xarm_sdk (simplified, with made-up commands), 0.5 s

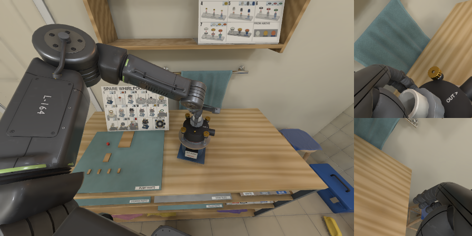R 419 -385 383, 0 0 -100, 100 0 0, 81, tips 13 -10 103, 18 89 104, 3 90 105, -11 90 102, -24 88 86. L 538 60 254, 0 0 -100, -100 0 0, 51, tips 12 -8 105, 21 -71 105, 5 -71 105, -8 -34 52, -17 -33 47. Base. Head 18 42. Camera 132 24 616, 71 23 -67, 31 -95 0
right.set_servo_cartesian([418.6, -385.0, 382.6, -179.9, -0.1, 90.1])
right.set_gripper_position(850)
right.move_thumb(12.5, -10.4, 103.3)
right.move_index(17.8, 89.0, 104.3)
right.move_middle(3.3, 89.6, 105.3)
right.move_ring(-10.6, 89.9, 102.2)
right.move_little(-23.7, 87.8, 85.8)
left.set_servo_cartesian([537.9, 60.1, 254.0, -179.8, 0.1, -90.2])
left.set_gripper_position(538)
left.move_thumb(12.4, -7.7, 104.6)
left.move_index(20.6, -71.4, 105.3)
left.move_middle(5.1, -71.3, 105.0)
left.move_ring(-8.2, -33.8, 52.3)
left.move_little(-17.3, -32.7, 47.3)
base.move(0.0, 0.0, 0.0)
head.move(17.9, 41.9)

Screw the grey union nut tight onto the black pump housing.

right.set_servo_cartesian([418.8, -384.9, 382.5, -179.9, 0.0, 90.1])
left.set_servo_cartesian([537.5, 60.5, 252.7, -180.0, 0.0, -138.4])
left.set_gripper_position(403)
left.move_thumb(13.6, -14.2, 104.5)
left.move_index(19.2, -68.1, 105.4)
left.move_middle(4.8, -68.0, 105.2)
left.move_ring(-8.1, -34.7, 48.5)
left.move_little(-17.5, -33.8, 43.6)
